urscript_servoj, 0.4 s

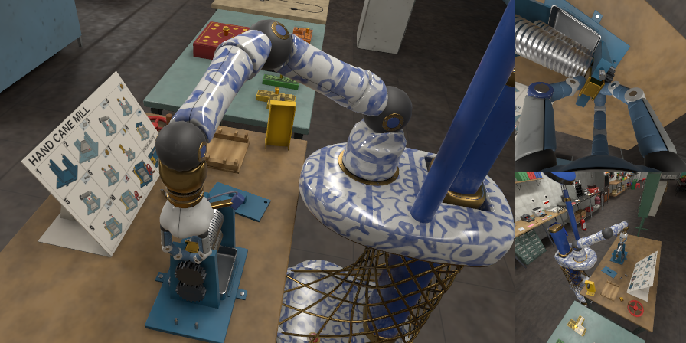R joints -12 61 71 79 -55 79 -8, 410 414 195, -3 1 -100, 0 100 1, 14, tips 0 -32 145, 6 3 144, -6 3 144. Torso joints 574. Base. Camera 247 860 807, 9 -76 -65, -98 -19 8
servoj([-0.2125, 1.0630, 1.2346, 1.3715, -0.9637, 1.3787, -0.1386])
rq_move(230)
set_thumb([0.000, -0.032, 0.145])
set_index([0.006, 0.003, 0.144])
set_middle([-0.006, 0.003, 0.144])
set_torso([0.574])
set_base([0.000, 0.000, 0.0000])

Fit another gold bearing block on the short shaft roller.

servoj([-0.2074, 1.0792, 1.2498, 1.3747, -0.9848, 1.3844, -0.1294])
rq_move(235)
set_thumb([0.000, -0.012, 0.137])
set_index([-0.005, -0.013, 0.133])
set_middle([0.007, -0.013, 0.132])
set_torso([0.573])
set_base([0.000, 0.000, -0.0004])
